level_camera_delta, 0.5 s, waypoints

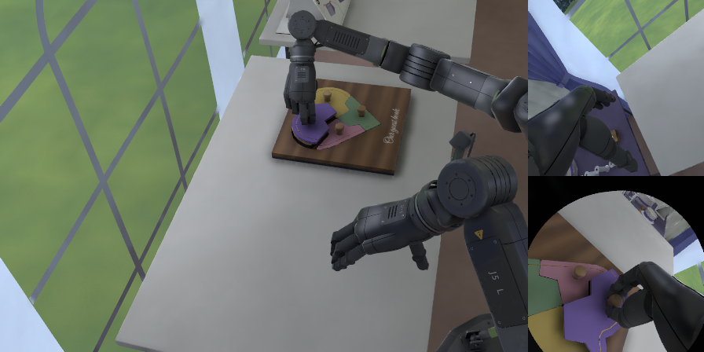R 14 1049 1159, 0 100 -3, -13 -3 -99, 9, tips 15 32 125, 24 57 126, 6 56 126, -10 42 58, -22 41 52. L 101 762 529, -1 100 0, 96 0 -27, 96, tips 15 12 123, 21 -106 124, 4 -106 125, -13 -107 122, -28 -104 102. Base. Camera 1905, -7 73 68, 100 9 0

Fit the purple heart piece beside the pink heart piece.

R500503498500499500491t500508498i499496498m500497499r500500500l500500500 L500500500 B500500500
